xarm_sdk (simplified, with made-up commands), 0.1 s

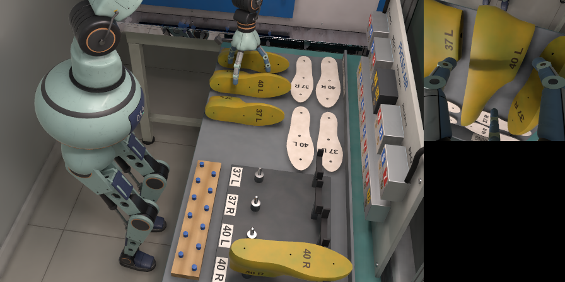R 381 230 76, 4 -17 -99, 27 95 -15, 142, tips 0 -80 147, 70 40 147, -69 40 146. Base. Camera 484 -1076 1137, -11 67 -74, 99 17 0
arm.set_servo_cartesian([380.6, 230.3, 76.4, -171.4, 4.5, 164.9])
arm.set_gripper_position(850)
arm.move_thumb(0.0, -80.1, 146.5)
arm.move_index(69.5, 40.4, 146.7)
arm.move_middle(-69.4, 39.9, 146.5)
base.move(0.0, 0.0, 0.0)

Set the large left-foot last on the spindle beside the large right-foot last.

arm.set_servo_cartesian([381.4, 225.9, 51.2, -171.5, 4.7, 164.9])
arm.set_gripper_position(802)
arm.move_thumb(0.0, -74.1, 146.5)
arm.move_index(65.5, 37.4, 146.7)
arm.move_middle(-64.5, 36.9, 146.5)
base.move(0.0, 0.1, 0.0)
